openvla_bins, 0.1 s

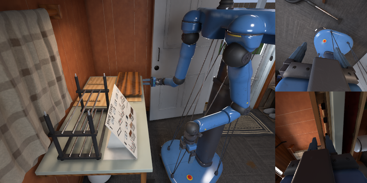R 64 -101 1616, -100 1 -1, 1 86 50, 31. L 304 398 976, 1 86 50, -29 -48 83, 94. Base. Camera 1549, -1 -86 -50

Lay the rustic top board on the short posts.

118 129 127 128 128 128 83 128 128 128 128 128 128 255 128 128 128
